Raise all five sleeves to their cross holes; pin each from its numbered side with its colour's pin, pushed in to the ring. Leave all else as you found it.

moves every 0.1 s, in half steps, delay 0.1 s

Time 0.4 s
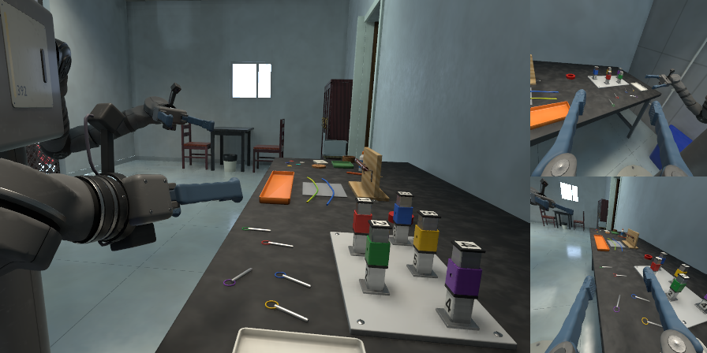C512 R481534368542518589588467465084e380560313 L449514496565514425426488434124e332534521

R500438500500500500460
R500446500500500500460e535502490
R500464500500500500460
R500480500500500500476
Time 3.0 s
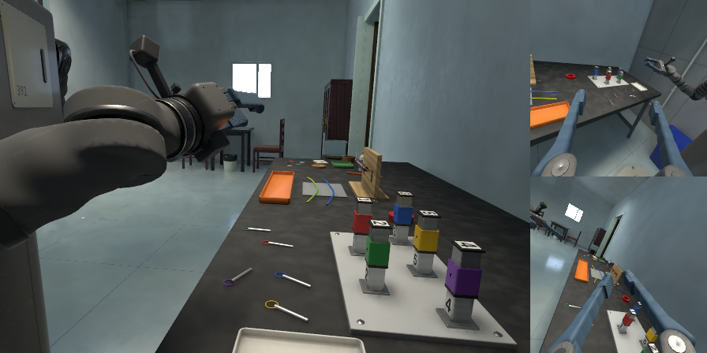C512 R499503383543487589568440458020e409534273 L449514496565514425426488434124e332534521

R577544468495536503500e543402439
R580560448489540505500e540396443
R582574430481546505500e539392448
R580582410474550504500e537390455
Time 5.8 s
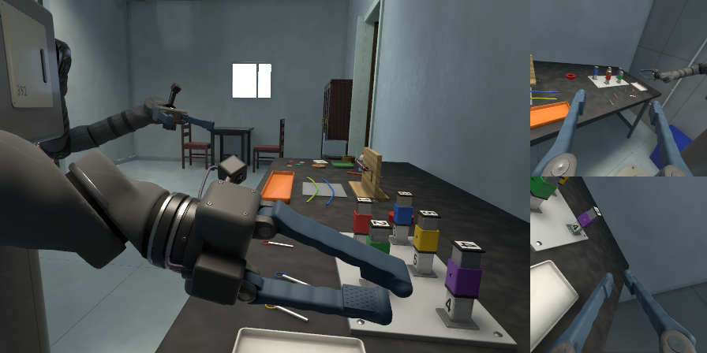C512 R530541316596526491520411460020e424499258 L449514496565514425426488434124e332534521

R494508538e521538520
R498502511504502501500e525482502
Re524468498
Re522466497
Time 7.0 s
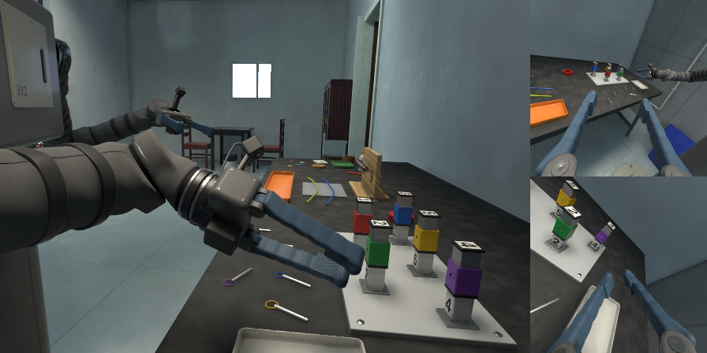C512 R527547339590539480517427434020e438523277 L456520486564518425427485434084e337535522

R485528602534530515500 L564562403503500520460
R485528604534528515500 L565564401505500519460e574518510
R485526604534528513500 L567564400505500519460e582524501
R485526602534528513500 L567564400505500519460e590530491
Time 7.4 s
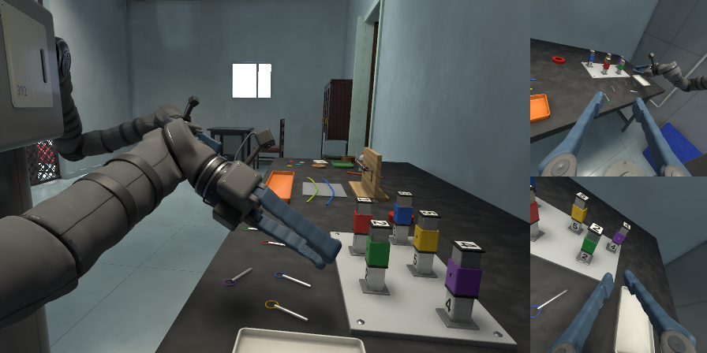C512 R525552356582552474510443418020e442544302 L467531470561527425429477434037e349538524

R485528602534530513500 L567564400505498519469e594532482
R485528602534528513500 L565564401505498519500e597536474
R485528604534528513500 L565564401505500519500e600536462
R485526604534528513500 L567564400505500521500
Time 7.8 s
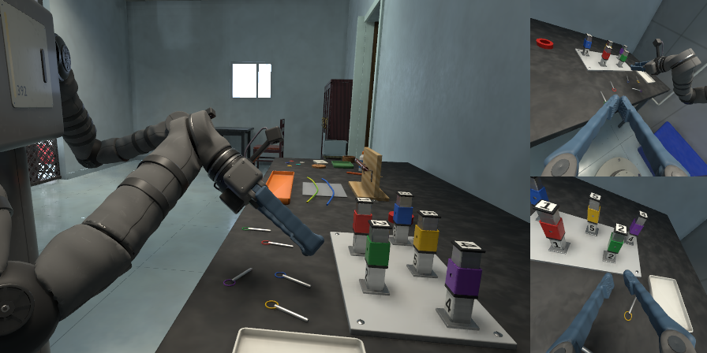C512 R522556374573563473499461408020e440555330 L478542453557535426432471433000e365544520

R485526604534528513500 L567564398505500521500
R485526604534528513500 L567564398505500521500
R485526604534528513500 L565564399505500519500
R485524602533528511500 L564564403505498519500
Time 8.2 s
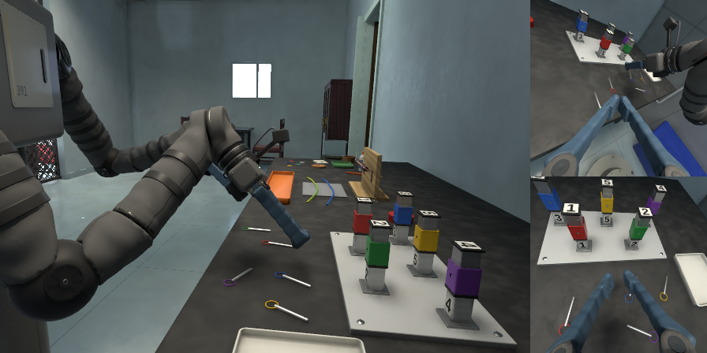C512 R520561392562574475485480403020e436557354 L490553436552543426435464433000e383549511

R486522590529524510500 L558558413504498518500
R489518575525520509500 L550550423504498516500e569514437
R490516564522516507500 L541540439503500512500e555510446
R491512551518514506500 L532530452502500510500
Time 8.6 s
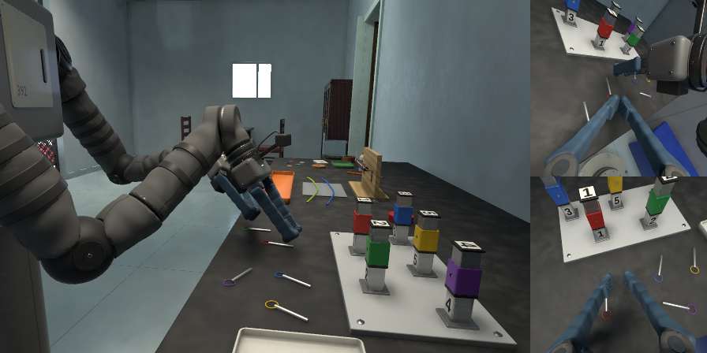C512 R518565407554582479472495404020e434555369 L499562421547549427439459432000e396552500

R495508532511508504500 L518518471
R497504515
hold
hold
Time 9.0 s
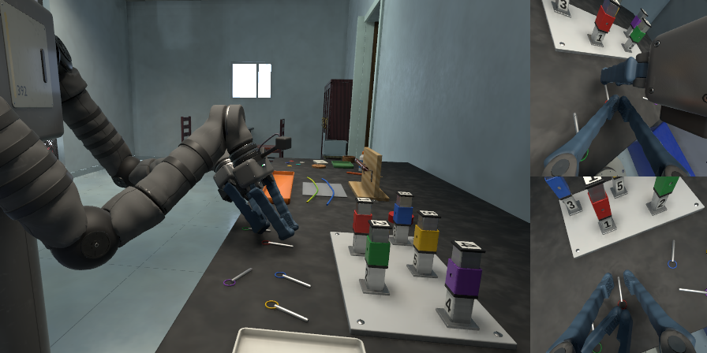C512 R517566412551584482467500406020e433554372 L502566416546551427440457432000e399552497

hold
hold
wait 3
R504506499 L503510497
R508512498 L504520493
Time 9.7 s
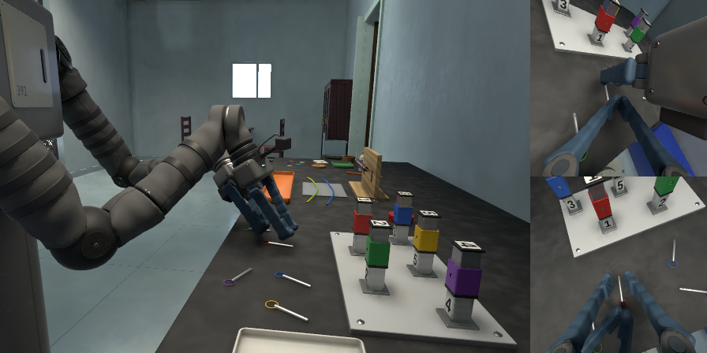C512 R517566412551584482467500406020e433554372 L503566416546552428440457432000e399552497

R512520497500502500500 L506528492
R512526497 L503528495
R508526498 L501520498
R504522499
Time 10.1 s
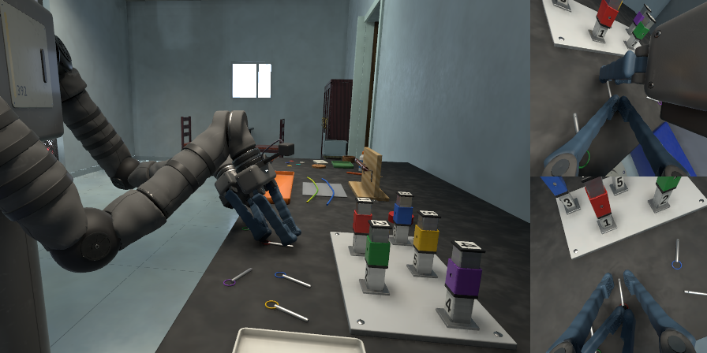C512 R519570412551584481466500406020e435554369 L503570415546551427440457432000e399553495

hold
R500506500
hold
R500502500500500500480
hold
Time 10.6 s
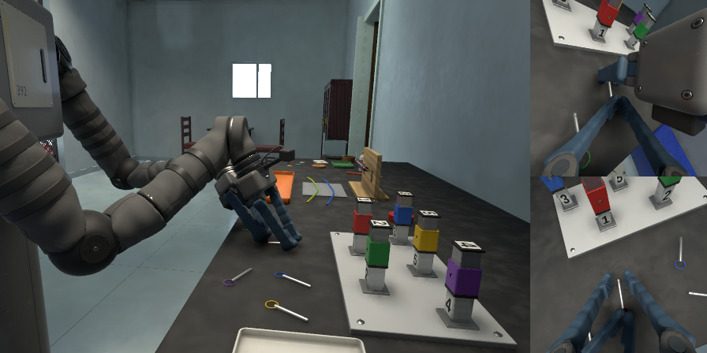C512 R519572412551584482466500406020e435554368 L503570415546551427440457432000e398553495

hold
hold
hold
hold
hold
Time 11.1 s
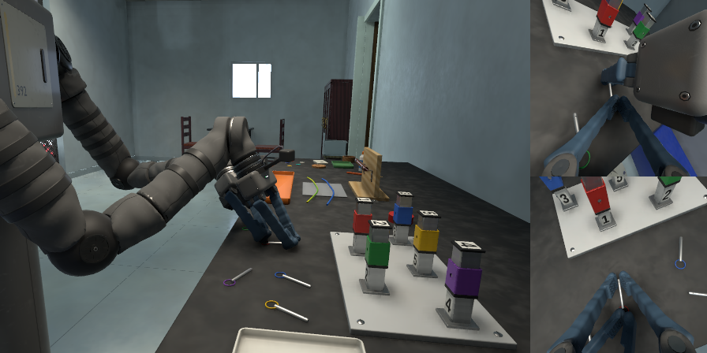C512 R519572412551584482466500406004e435554368 L503570415546551428440457432000e398553495

hold
L499496502
L496484507
L485472526502502500500
R500498500 L474464549506504499500
R500488500 L467466571515508494500
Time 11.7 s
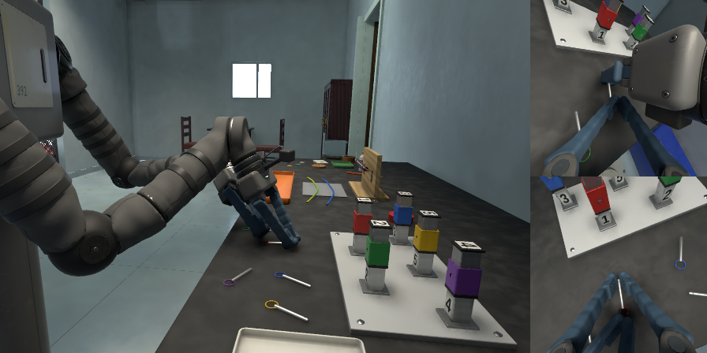C512 R519572412551584482466500406004e435554368 L501566419545552428440458432000e398551500

R506476501500498500500 L468466583523514493500
R529462500499494494500 L472468591531520491500e502444582
R555458499498488490500 L476470592535524490500
R586464501496480482500 L477474587535524490500
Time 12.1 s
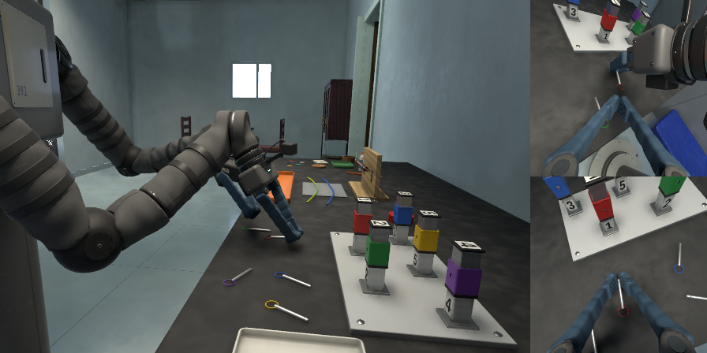C512 R523567412554582483469500405004e438552368 L496561434542561433431473432000e397543513

R607476502495474479500 L479476579533522490500
R613488500495472477500 L483482561525518492500
R605496500497474480500 L490486543519512494500
R574510499499480486500 L495494524
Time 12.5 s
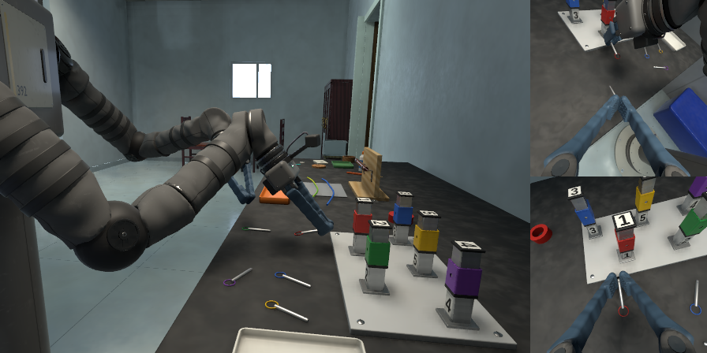C512 R541563412566575488483499401004e452546357 L493557445538569439423488437000e397534523

R543520500500488492500
R516520500501494496500
hold
hold
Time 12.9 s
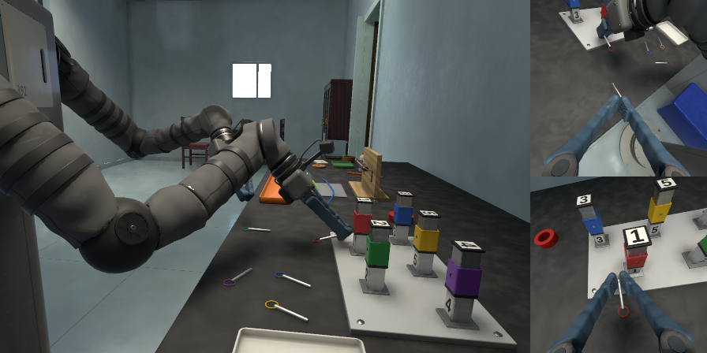C512 R546566412569572492488500401004e455545353 L493557447538571440423489438000e397533524

hold
hold
R500504500
R498508500500500498500
R498512500
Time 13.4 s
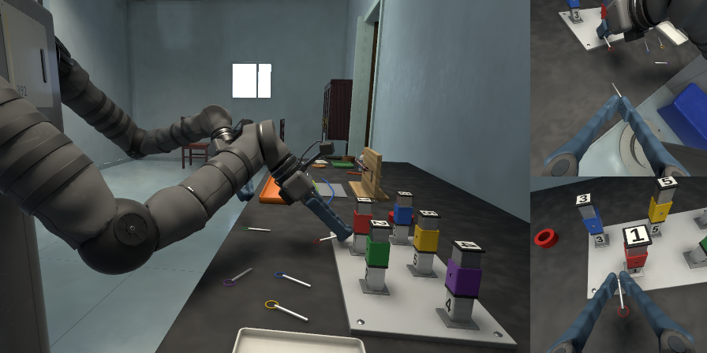C512 R546567412569572492488500401004e455545352 L493557446538571440423489438000e397533524

R498514500499500496500
hold
R500506500500500498510
R500502500500500500506
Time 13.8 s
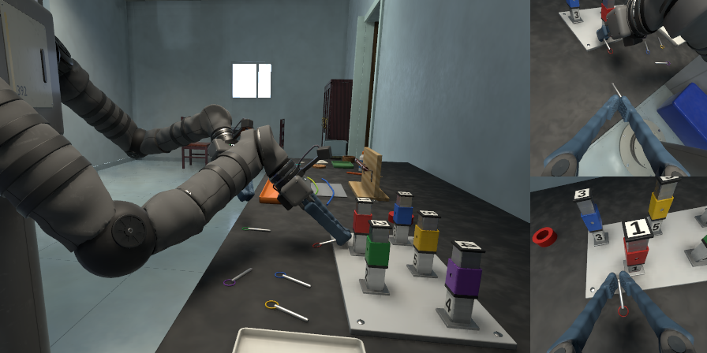C512 R546568412570571492488500401004e455545351 L493557446538571440423489438000e397533524

hold
R500500500
hold
R496498501499500494500
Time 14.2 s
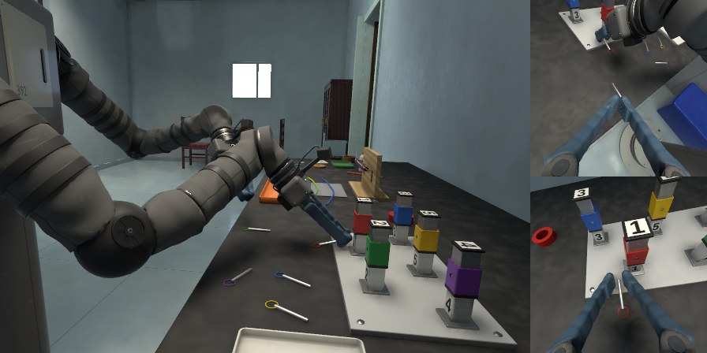C512 R546569412570571492488500401012e455545351 L493557446538571440423489438000e397533524

R492498500499500488500
R486498501498500482500
R484494502497500476500
R484494502496500474500
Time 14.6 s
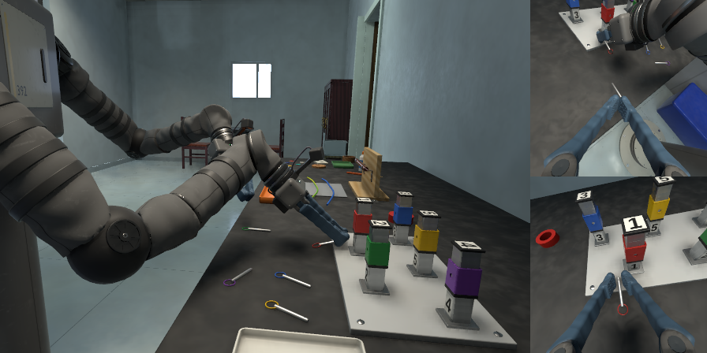C512 R544568412576564491488500401012e453547349 L493557446538570440423489438000e397533524

R484498502497500476500
R484502502499500478500
R484502502499500478500
R482504502498498476500
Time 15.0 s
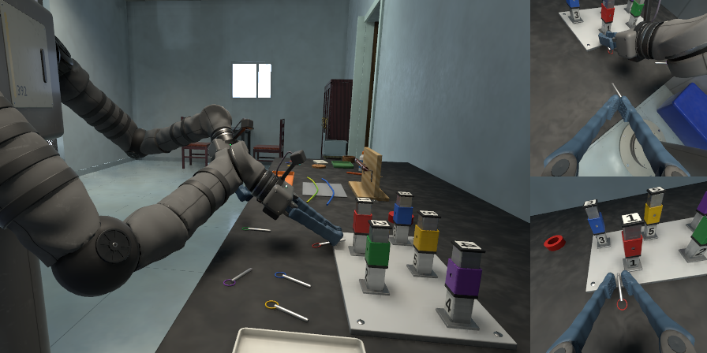C512 R541568413584553490488500401012e450549346 L493557446538570440423489438000e397533524

R482506502496498474500
R484508502497500476500
R488510501497500478500
R492510500498500482500
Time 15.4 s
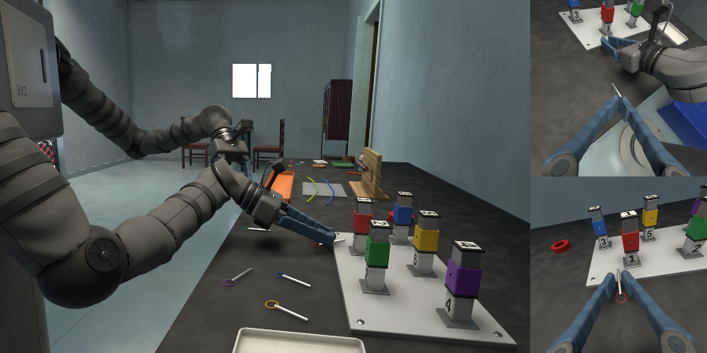C512 R538569413591540489488500401012e447551343 L493557446538570440423489438000e397533524

R496508501499500486500
hold
R498502500
hold
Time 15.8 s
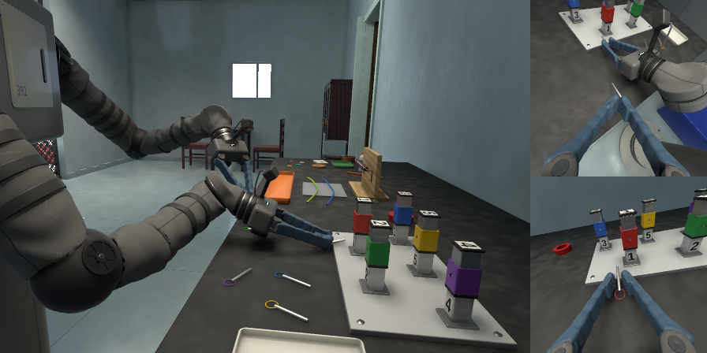C512 R538570413593534489488500401012e447552342 L493557446538571440423489438000e397533524

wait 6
R500500500500500500488
hold
hold
hold
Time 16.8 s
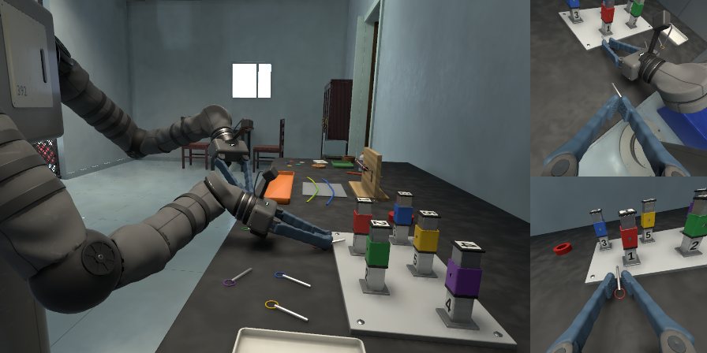C512 R538570413593534489488500401005e446552342 L493557446538571440423489438000e397533524

hold
hold
R500496500
R500486500
R499474496501500504500
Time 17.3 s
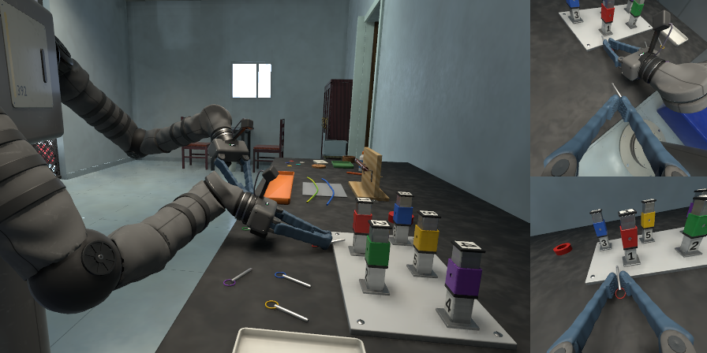C512 R538569413593534489488500401004e447552342 L493557446538571440423489438000e397533524

R497462488501500512500
R495454479503502520500
R493452471502502528500e505496497
R490454467503502530500
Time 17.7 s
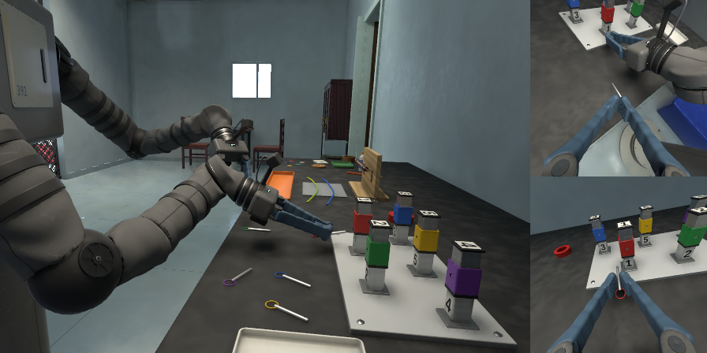C512 R537562410589544489488500401004e447551342 L493557446538570440423489438000e397533524

R492456467503500530500
R498462472504500526500
R506470480502502518500
R509482488500502510500
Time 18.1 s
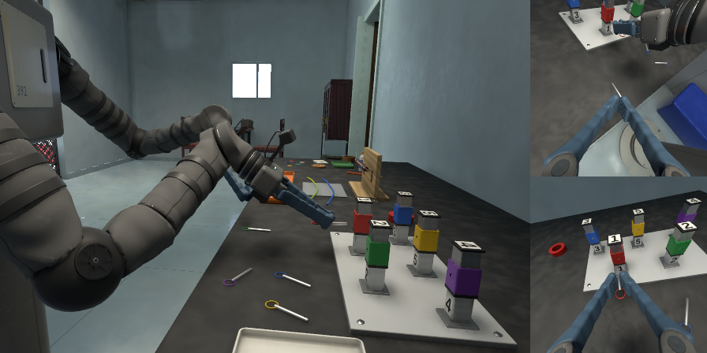C512 R536556405581557491488500401004e448551343 L493557446538570440423489438000e397533524

hold
hold
hold
hold
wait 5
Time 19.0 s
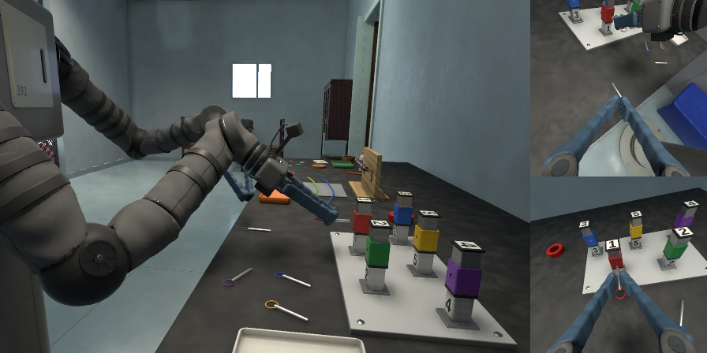C512 R537555404580559490488500401004e448550344 L493557446538571440423489438000e397533524

R504500501
R510500500
R512498499
R512500499
R508500498
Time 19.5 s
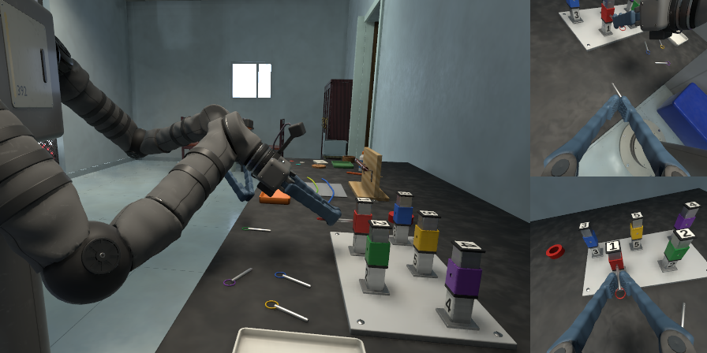C512 R539554404580559490488500401004e450550344 L493557446538571440423489438000e397533524

R506500499
hold
hold
hold
R502500500499500496500
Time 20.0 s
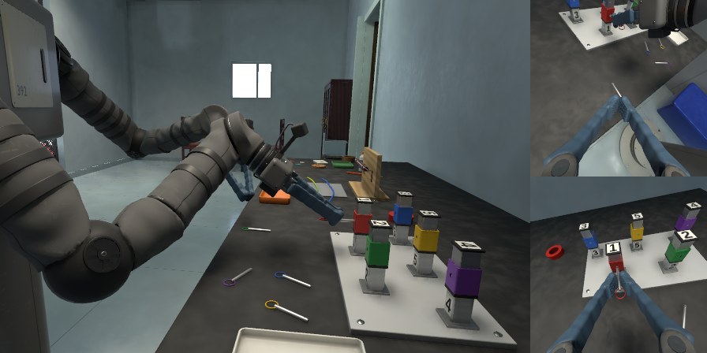C512 R540554404580559490488500401004e450549344 L493557446538571440423489438000e397533524

R502498500500500492500
R500498500500500490500
R500498500500498490500
R500498500498500490500
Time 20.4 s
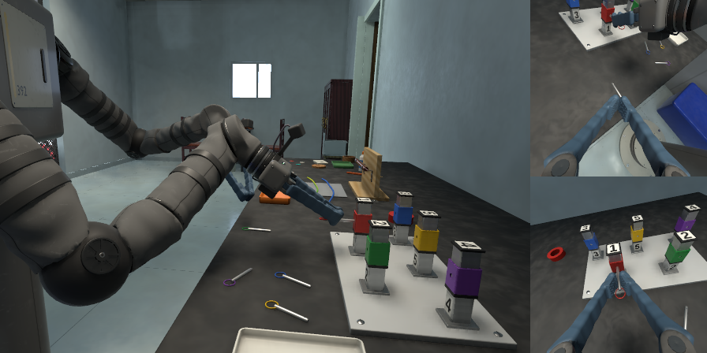C512 R540554404583555490488500401004e450550342 L493557446538571440423489438000e397533524

R500498500498500490500
R500496500498500490500
R500494500500500492500
R500490500
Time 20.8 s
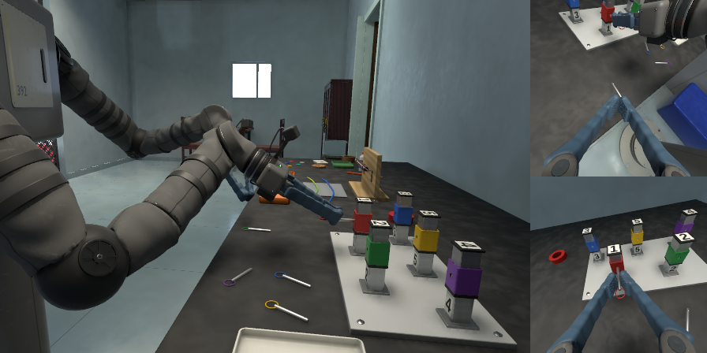C512 R540554404586550490488500401004e450550340 L493557446538571440423489438000e397533524

R500486500
R500486500
R500488500
hold
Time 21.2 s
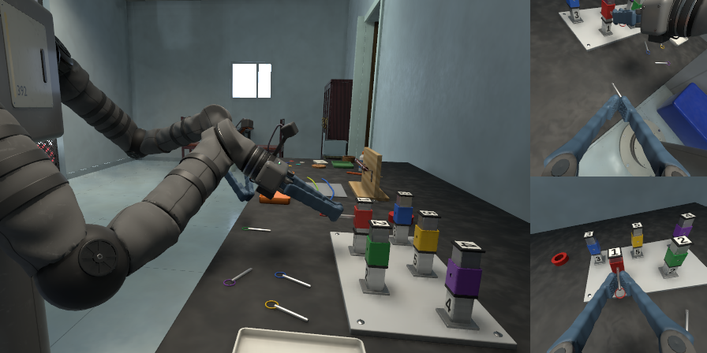C512 R540552404586549490488500401004e450549341 L493557446538571440423489438000e397533524

hold
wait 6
R502500500498500500500
R504498499
R506498499
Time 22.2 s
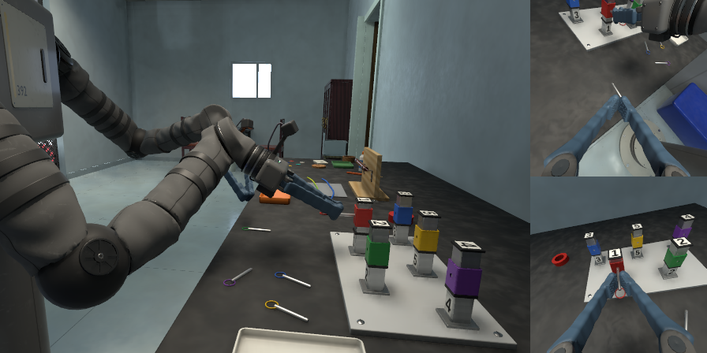C512 R540551404586549489488500401004e450549341 L493557446538571440423489438000e397533524

R508498498
R508500498
R510500498
R510500498
